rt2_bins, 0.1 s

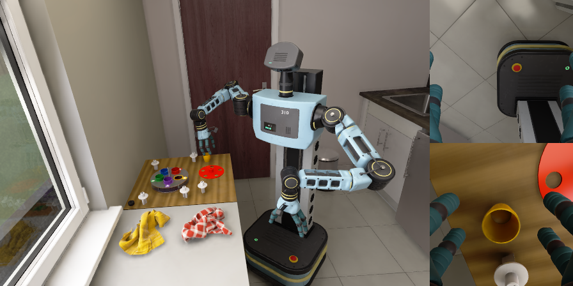R 158 -426 791, -9 19 -98, 90 44 0, 71, tips 19 -44 131, 19 44 131, -19 43 131, -19 -44 131. L 390 197 718, 0 0 -100, 0 -100 0, 112, tips 19 66 131, 19 -66 131, -19 -66 131, -19 66 131. Base. Camera 1186 568 1493, -67 -61 -42, -65 76 -8

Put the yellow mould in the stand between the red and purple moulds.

0 128 127 123 128 128 128 126 128 138 128 128 118 128 128 118 128 128 138 128 128 128 128 128 128 128 0 128 128 128 128 128 128 128 128 128 128 128 128 128 128 128
